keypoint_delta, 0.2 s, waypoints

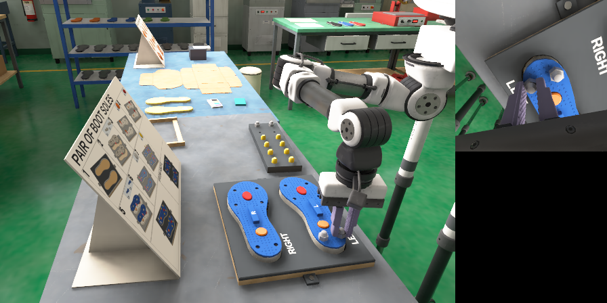R 235 457 520, 0 100 0, -100 0 5, 16. Base. Camera 510, 1 48 88, 100 -2 0

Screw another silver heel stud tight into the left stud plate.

R501500499479500492517500511 B500500500
